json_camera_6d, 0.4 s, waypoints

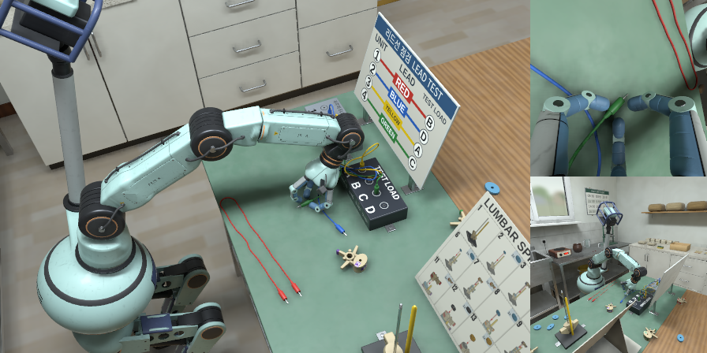R 109 71 1683, -40 74 55, -73 -62 30, 29, tips 0 -23 132, 19 11 132, -19 11 132. Base. Camera 1322, -10 -66 -74
{"arm": {"position": [0.109, 0.071, 1.683], "rotation": [-0.559, 0.283, -0.779, -0.728, -0.616, 0.299], "gripper": 0.029, "thumb": [0.000, -0.023, 0.132], "index": [0.019, 0.011, 0.132], "middle": [-0.019, 0.011, 0.132]}, "base": [0.000, 0.000, 0.000]}

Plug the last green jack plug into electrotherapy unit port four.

{"arm": {"position": [0.109, 0.076, 1.688], "rotation": [-0.561, 0.284, -0.778, -0.729, -0.615, 0.301], "gripper": 0.022, "thumb": [0.000, -0.020, 0.132], "index": [0.017, 0.010, 0.133], "middle": [-0.017, 0.010, 0.133]}, "base": [0.000, 0.000, 0.000]}
